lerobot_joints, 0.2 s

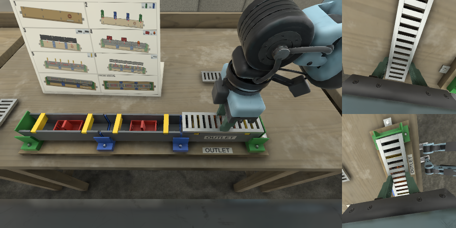R joints 131 38 -91 124 -81 90 -3, 400 -127 102, 0 0 -100, -100 1 0, 34. L joints 111 92 -85 104 89 -84 12, 396 550 17, 0 0 -100, 0 -100 0, 55. Torso joints 346. Base. Head 0 56. Camera 203 0 415, 56 0 -83, 0 -100 0
{"right_j1.pos": 131.3, "right_j2.pos": 37.7, "right_j3.pos": -91.1, "right_j4.pos": 124.1, "right_j5.pos": -80.7, "right_j6.pos": 89.8, "right_j7.pos": -3.3, "right_grip.pos": 31, "left_j1.pos": 110.6, "left_j2.pos": 92.1, "left_j3.pos": -85.4, "left_j4.pos": 104.3, "left_j5.pos": 88.8, "left_j6.pos": -84.1, "left_j7.pos": 12.4, "left_grip.pos": 50, "t1.pos": 346.4, "forward.pos": 0.0, "left.pos": 0.0, "turn_left.pos": 0.0, "pan.pos": 0.0, "tilt.pos": 56.1}

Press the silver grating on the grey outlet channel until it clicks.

{"right_j1.pos": 131.3, "right_j2.pos": 37.7, "right_j3.pos": -91.2, "right_j4.pos": 124.3, "right_j5.pos": -81.1, "right_j6.pos": 89.8, "right_j7.pos": -3.0, "right_grip.pos": 31, "left_j1.pos": 111.3, "left_j2.pos": 92.3, "left_j3.pos": -84.2, "left_j4.pos": 104.7, "left_j5.pos": 89.2, "left_j6.pos": -85.9, "left_j7.pos": 11.1, "left_grip.pos": 41, "t1.pos": 345.7, "forward.pos": 0.0, "left.pos": 0.1, "turn_left.pos": 0.0, "pan.pos": -0.1, "tilt.pos": 56.0}
